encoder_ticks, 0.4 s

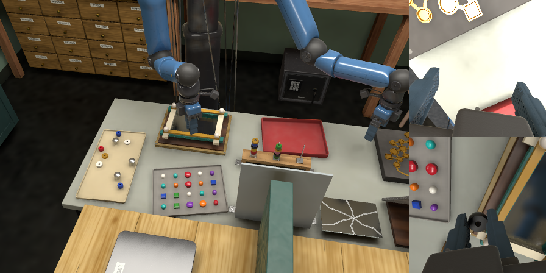R joints -14 -1 122 0 -114 92, 430 -130 141, 11 3 -99, -97 -21 -11, 24. L joints 35 34 71 1 -104 0, 548 529 137, 0 0 -100, 57 -82 0, 94. Torso joints 794. Base. Camera 1338 -244 1078, -67 12 -73, 17 99 0
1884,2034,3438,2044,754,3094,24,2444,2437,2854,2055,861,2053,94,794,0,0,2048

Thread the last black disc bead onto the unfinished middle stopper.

1757,2158,3323,2048,756,3133,14,2444,2437,2853,2056,861,2053,94,794,0,0,2048
